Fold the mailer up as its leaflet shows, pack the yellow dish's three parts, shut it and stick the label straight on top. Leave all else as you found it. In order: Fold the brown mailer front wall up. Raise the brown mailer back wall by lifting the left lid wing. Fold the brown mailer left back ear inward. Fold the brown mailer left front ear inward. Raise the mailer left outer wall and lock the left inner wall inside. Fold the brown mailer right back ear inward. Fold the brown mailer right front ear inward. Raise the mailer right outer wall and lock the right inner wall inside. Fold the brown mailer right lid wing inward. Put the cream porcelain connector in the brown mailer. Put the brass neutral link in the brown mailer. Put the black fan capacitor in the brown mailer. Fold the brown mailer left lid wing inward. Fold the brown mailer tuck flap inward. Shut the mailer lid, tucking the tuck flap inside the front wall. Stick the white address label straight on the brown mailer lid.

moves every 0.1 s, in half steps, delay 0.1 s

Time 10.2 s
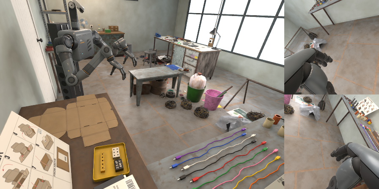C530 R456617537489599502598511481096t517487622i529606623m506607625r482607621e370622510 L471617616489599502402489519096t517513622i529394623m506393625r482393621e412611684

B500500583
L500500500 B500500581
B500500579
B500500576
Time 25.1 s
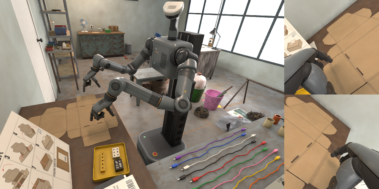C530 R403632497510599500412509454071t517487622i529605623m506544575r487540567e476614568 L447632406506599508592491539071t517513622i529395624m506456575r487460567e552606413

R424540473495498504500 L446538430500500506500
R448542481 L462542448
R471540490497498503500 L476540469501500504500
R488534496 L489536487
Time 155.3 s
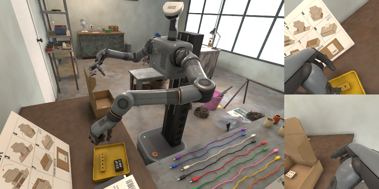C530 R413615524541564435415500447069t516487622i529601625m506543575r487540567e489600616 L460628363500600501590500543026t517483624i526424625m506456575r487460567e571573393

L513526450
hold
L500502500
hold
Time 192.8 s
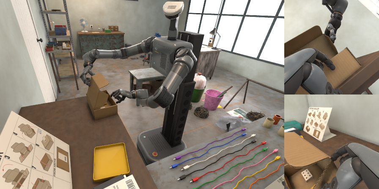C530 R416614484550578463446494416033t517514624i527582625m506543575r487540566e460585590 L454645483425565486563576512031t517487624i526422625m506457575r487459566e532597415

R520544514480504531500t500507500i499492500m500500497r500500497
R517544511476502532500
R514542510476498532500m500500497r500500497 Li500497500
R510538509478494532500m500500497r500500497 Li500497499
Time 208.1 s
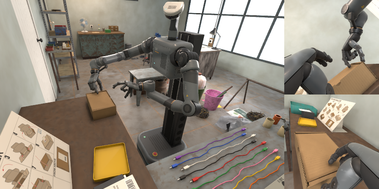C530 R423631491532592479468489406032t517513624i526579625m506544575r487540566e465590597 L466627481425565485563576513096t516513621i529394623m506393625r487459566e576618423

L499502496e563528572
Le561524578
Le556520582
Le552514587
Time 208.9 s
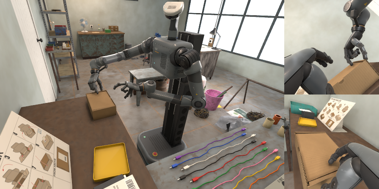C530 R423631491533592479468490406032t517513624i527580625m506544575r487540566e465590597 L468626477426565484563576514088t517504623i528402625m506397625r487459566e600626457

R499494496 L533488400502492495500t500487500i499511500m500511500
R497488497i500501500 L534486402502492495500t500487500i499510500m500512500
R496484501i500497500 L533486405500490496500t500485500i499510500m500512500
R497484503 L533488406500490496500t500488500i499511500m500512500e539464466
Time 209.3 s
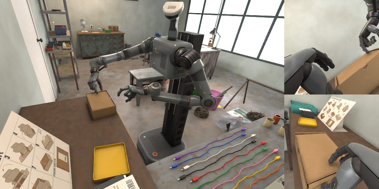C530 R423630490533592481468491406033t517513623i527583625m506544575r487540566e465589596 L475624455429568481566573519054t517486624i527418625m506413625r487459566e611619451

R496486501503498501500i500497500 L535488404500490496500t500492500i499512500m500512500e537460463
R495486498504498500500 L534486402500490496500t500499500i499506500m500512500e534458466
R493488498506498498500 L532488403502490495500t500498500i500504500m500506500e532458471
R494488500506496498500 L533488405500490496500t500501500e531458476
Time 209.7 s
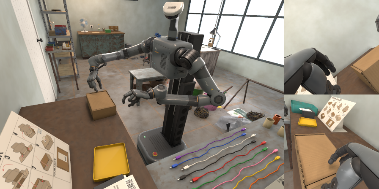C530 R422626491533593484469494405032t517513623i527579625m506544575r487540566e463587595 L484621431434571477567570525032t517477624i526429625m506428625r487459566e621608442

R492488501506496500500 L533488405500490496500t500496499i500504499m500501499e530456476
R489490500508496499500 L533488405500490496500t500499500i500501500m500503500e526458478
R489490500508494499500 L535488404500492496500t500496499i500502499m500503499
R489490500508494499500 L534488402500490496500t500501500i500499500m500501500
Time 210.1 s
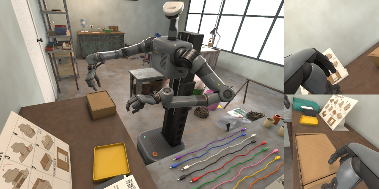C530 R420624491534593489472499404032t517513623i526579625m506544575r487540566e461585593 L491619413437573474567568529028t517475623i525432625m506430625r487459566e625601438

R489490500508496499500 L533488405500490496500t500501500
R489490500510494498500 L533488405500492496500
R488492502510494498500 L530490402499492498500
R487492500508496499500 L527492400499492503500
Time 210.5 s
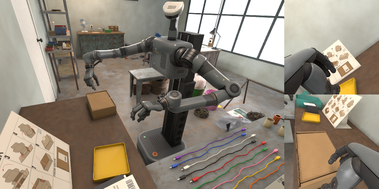C530 R418622491535593497477506403032t517513623i526579625m506544575r487540566e458583589 L498616392441576471568565533028t517476623i526431625m506431624r487459566e629592434

R489492500508496499500 L522494400496494506500
R489492500510494498500 L521494401495496508500
R487490500510494498500 L518496399493496511500
R487492500508494499500 L517498398494496513500
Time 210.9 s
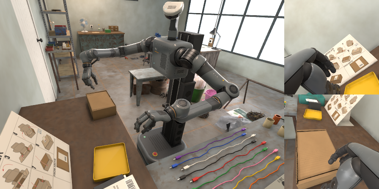C530 R415620492536593505480513403032t517513623i526579625m506544575r487540566e456580584 L503615370439572467564569534028t517476623i526431625m506431624r487459566e627595433

R489492500508494499500 L518498399492498514500
R487492500508494499500 L518496399492498514500e448546492
R487492500510494498500 L518496399494496513500e442540483
R489492498510494498500 L516498400493496511500e442532475
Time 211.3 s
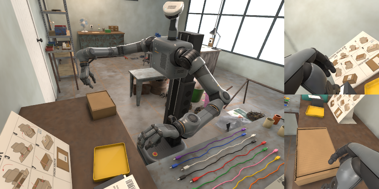C530 R413618492537592512485519403032t517513623i526579625m506544575r487540566e454577579 L507614347432564463556577531028t517476623i526431625m506431624r487459566e618605432

R489490498508496499500 L516498400493498511500
R494494500506498500500 L512496429495498508500
L505498473
R499500503 L501498497
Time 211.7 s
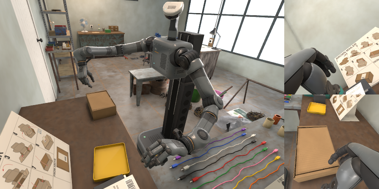C530 R411617492537591518487525404032t517513623i526579625m506544575r487540566e452575574 L510613329429557460550582528028t517476623i526431625m506431624r487459566e606610426

R499498503
hold
hold
L502502499
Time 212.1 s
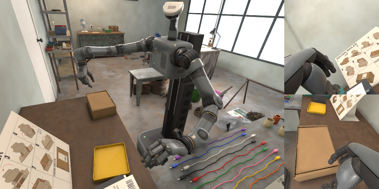C530 R411617492537591518487524404032t517513623i526579625m506544575r487540566e452575574 L510613330429557459550582528028t517476623i526431625m506431624r487459566e606610426

hold
L503500501
hold
hold
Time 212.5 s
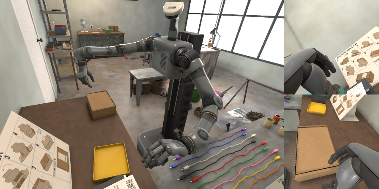C530 R411617492537591518487524404032t517513623i526579625m506544575r487540566e452575574 L510613330429557459550582528028t517476623i526431625m506431624r487459566e606610426

L495532498
L492566495
L490580495
L487574494500502500500
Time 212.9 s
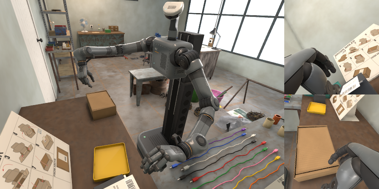C530 R411617492537591518487524404032t517513623i526579625m506544575r487540566e452575574 L509622329429557459550582528028t517476623i526431625m506431624r487459566e603613427

L481556490
L476536488
L474518486
L471508485
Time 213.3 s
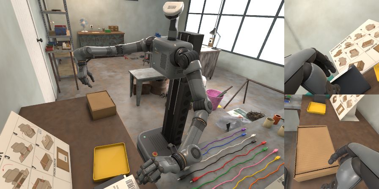C530 R411617492537591518487524404032t517513623i526579625m506544575r487540566e452575574 L505633327429557460550582528028t517476623i526431625m506431624r487459566e594617427

L471502485
L475502486
L486502492
L495500498
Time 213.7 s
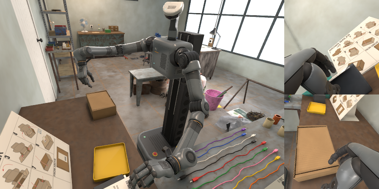C530 R411617492537591518487524404032t517513623i526579625m506544575r487540566e452575574 L499634323429557460550582528028t517476623i526431625m506431624r487459566e588616423

hold
hold
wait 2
L501498502
hold
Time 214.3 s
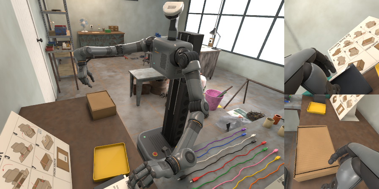C530 R411617492537591518487524404032t517513623i526579625m506544575r487540566e452575574 L499634323429558460550582528028t517476623i526431625m506431624r487459566e587616423

hold
hold
Lt500496500i500505500m500504500
hold
Lt500496500i500505500m500505500
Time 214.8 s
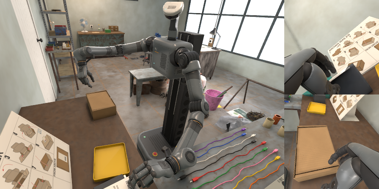C530 R411617492537591518487524404032t517513623i526579625m506544575r487540566e452575574 L499634323429558460550582528024t517474623i525433625m506433624r487459566e587616423

Lt500497500i500505500m500505500
Lt500497500i500505500m500505500
Lt500497500i499505500m500505500
Lt500496500i499506500m500505500
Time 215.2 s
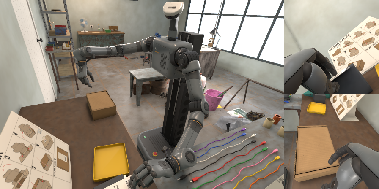C530 R411617492537591518487524404032t517513623i526579625m506544575r487540566e452575574 L499634323429558460550582528013t517470623i525440625m506439624r487459566e587616423

Lt500496500i499506500m500505500
Lt500496500i499506500m500505500
Lt500496500i500501499m500505500
Lt500496500i500500499m500500499
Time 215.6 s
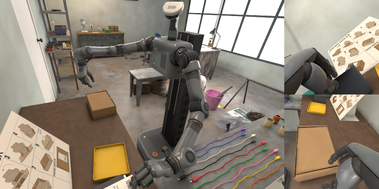C530 R411617492537591518487524404032t517513623i526579625m506544575r487540566e452575574 L499633324429557460550582528005t517466624i524445625m506444625r487459566e587616423

Lt500495500m500499499
Lt500498500i500501500m500502499
Lt500496499i500504499m500505499
Lt501491497i499507498m500508498r500500497
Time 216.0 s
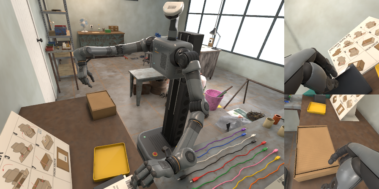C530 R411617492537591518487524404032t517513623i526579625m506544575r487540566e452575574 L499634324429557460550582528004t517464624i524444625m506443625r487459566e587616423

Lt501494497i500504498m500505498
Lt501494498i500503499r500500497
Lr500500497
L500504500t501494498i500503499
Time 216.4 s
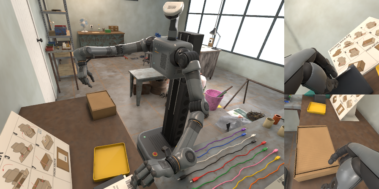C530 R411617492537591518487524404032t517513623i526579625m506544575r487540566e452575574 L499633323429557459550582528002t517463623i524445624m506445625r487459563e587616423

Lt501493498i500504499m500505498r500499498
L500502500t501492497r500499498
L500500500502500499500t501491497i500505498m500506497r500499498
L500498500t501491497i500506498m500507497r500499498
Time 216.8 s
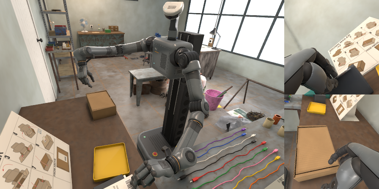C530 R411617492537591518487524404032t517513623i526579625m506544575r487540566e452575574 L499633323429557460550582528000t517462623i524446625m506445625r487458560e587616423

L500498500t501491497r500499498
L501488502t501491497r500499498
L503468503i500506497
L508444504i499507497r500500499
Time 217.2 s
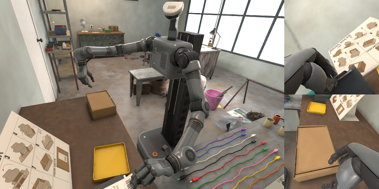C530 R411617492537591518487524404032t517513623i526579625m506544575r487540566e452575574 L499631323429558460550582528000t517460622i524446624m506447624r486457558e588616423

L513424506
L514412510r500500499
L511410513501500497500
L501420532
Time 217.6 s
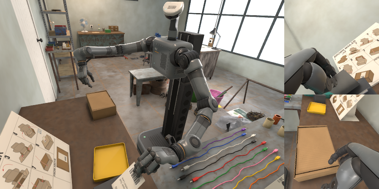C530 R411617492537591518487524404032t517513623i526579625m506544575r487540566e452575574 L502615325429558460550582529000t517460622i524447624m506447624r486457557e597611421

L486436561501502497500
L471460583
L458482599
L454498605502502499500
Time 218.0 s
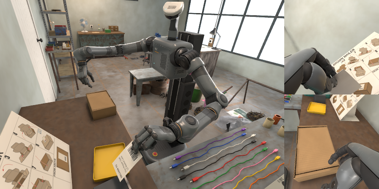C530 R411617492537591518487524404032t517513623i526579625m506544575r487540566e452575574 L498603339430560461552580529000t517460622i524447624m506447624r486457556e608604421

L452500605
L452502605
L452502605499502498500e505502507
L454500605e503494497
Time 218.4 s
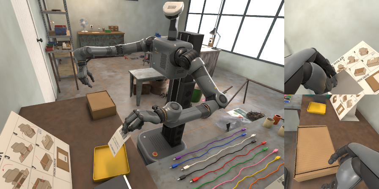C530 R411617492537591518487524404032t517513623i526579625m506544575r487540566e452575574 L487603362430560462553580529000t517460622i524447624m506447624r486457556e611606426

L454500605501502497500e495498493
L452500605e486504490
L452500607
L452500607501502497500
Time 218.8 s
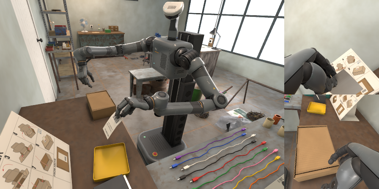C530 R411617492537591518487524404032t517513623i526579625m506544575r487540566e452575574 L475603388431561462554579529000t517460622i524447624m506447624r486457556e608607425

L454502605
L454502605e448524492
L452500605501502497500e439528497
L452500605e429534505
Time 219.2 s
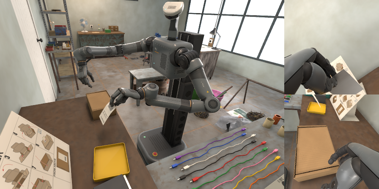C530 R411617492537591518487524404032t517513623i526579625m506544575r487540566e452575574 L464603411432563463555578529000t517460622i524447624m506447624r486457556e597612423

L452500607e423540518
L454502605502502499500e422540527
L455502602e421538534
L457504597499502503500e429534539
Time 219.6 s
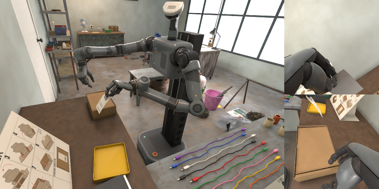C530 R411617492537591518487524404032t517513623i526579625m506544575r487540566e452575574 L455604431432563464556577530000t517460622i524447624m506447624r486457556e585619426

L461508589496500508500e443526541
L464514582494500513500e453520539
L468516576493502515500e461516534
L470518573492502518500e464512528
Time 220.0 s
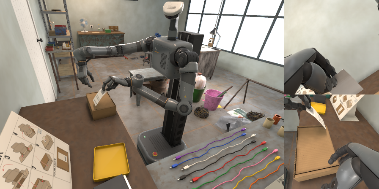C530 R411617492537591518487524404032t517513623i526579625m506544575r487540566e452575574 L446605450427557461550582527000t517460622i524447624m506447624r486457556e571625435

L470518573491500521500e460506525
L470518573490500519500e456504525
L470518573490502519500
L476514556493502515500
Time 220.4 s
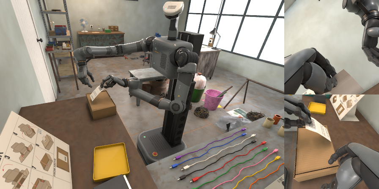C530 R411617492537591518487524404032t517513623i526579625m506544575r487540566e452575574 L439609466420543457538590520000t517460622i524447624m506447624r486457556e561627441

L488506526
hold
hold
hold
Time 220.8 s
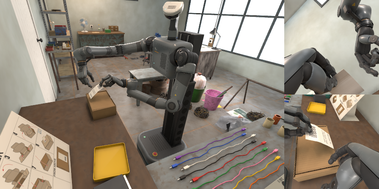C530 R411617492537591518487524404032t517513623i526579625m506544575r487540566e452575574 L437610471418537457533593517000t517460622i524447624m506447624r486457556e556627444

hold
hold
hold
hold
R505502485 L500516500
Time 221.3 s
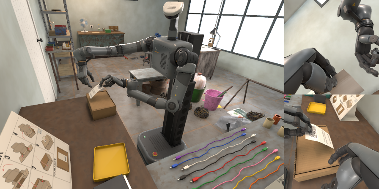C530 R411617492537591518487524404032t517513623i526579625m506544575r487540566e452575574 L437610471418538457533593518000t517460622i524447624m506447624r486457556e556627444

R508508471 L501530502
R509510462 L501534502
R509508462 L501534502
R510508464 L504530505
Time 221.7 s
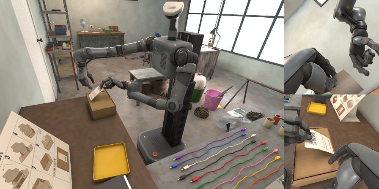C530 R412618487537591518487524404032t517513623i526579625m506544575r487540566e452576570 L437615471418538457533593517000t517460622i524447624m506447624r486457556e557627444

R511510466e498498477 L507528506
R511510466 L508526505
R509512467 L510526505
R513516467 L510526505
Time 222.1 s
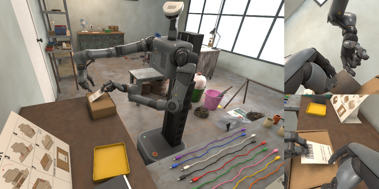C530 R414620479537591518487524404032t517513623i526579625m506544575r487540566e452575565 L438621472418537457533593517000t517460622i524447624m506447624r486457556e558628444

R514516469 L510526503
R515518471 L508526504
R514520475 L506522504
R510522486 L503514501t502493498i499507497
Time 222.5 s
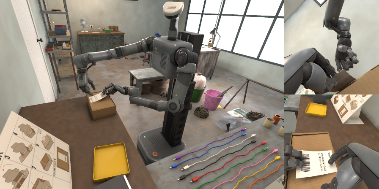C530 R417624472537591518487524404032t517513623i526579625m506544575r487540566e452577560 L440627473418537457533593517000t517460622i524447624m506447624r486457556e559628444

R505522496
R502522499 L500500500
R501520502
R501520504
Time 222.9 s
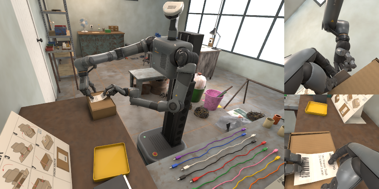C530 R419628470537591518487524404031t517513623i526578625m506544575r487540566e453579558 L440629474418537457533593517000t517460622i524448624m506448624r486457556e559628445

hold
hold
Ri500504501
hold
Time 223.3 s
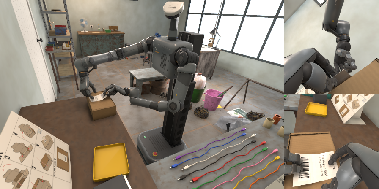C530 R419628470537592516487522403030t517513623i526576625m506544575r487540566e453580559 L441628474418537457533593517000t517460622i524448624m506448624r486457556e559628445

Ri501505501
Ri501506501
L496502500
Ri501507500
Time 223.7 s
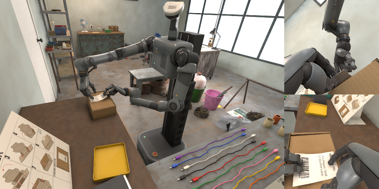C530 R419628470537592516487522403030t517513624i526576625m506544575r487540566e453580559 L441628474418537457533593517000t517460622i524448624m506448624r486457556e559628445

R500518504
hold
Ri501507501
Ri501508501 Lt501496499i500503499m500502499
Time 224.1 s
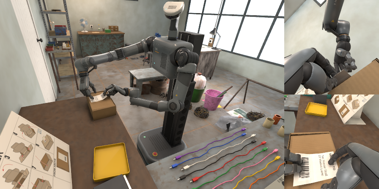C530 R419628470537592516487522403030t517513624i526577624m506544575r487540566e453580559 L440629474418537457533593517000t517460622i524448624m506448624r486457556e559628445

Lt501500500i500501500m500501500
Lt500501500i500499500m500499500
Ri501509501 Lt500502500i500498500m500498500
Ri501509502 Lt500502500i500497500m500497500
